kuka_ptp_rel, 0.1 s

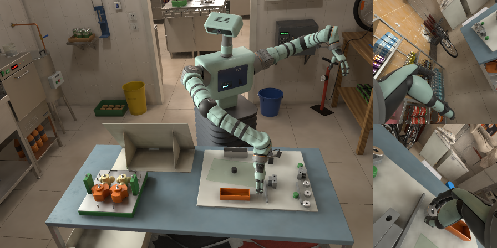R joints 85 29 -94 51 -142 78 -109, 664 -186 42, 0 -1 -100, 76 -65 0, 22, tips 13 23 104, 20 58 105, 5 57 105. L joints -30 92 61 111 123 -95 46, 360 472 329, 0 0 -100, -100 0 0, 81, tips 13 10 103, 18 -89 104, 3 -89 105. Torso joints 302. Base. Camera 1478 -769 1003, -81 27 -53, 37 93 -9

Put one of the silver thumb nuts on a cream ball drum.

R: PTP_REL {A1 0.02, A2 0.13, A3 0.00, A4 0.09, A5 0.03, A6 -0.01, A7 -0.04}
R: GRIP(7.7)
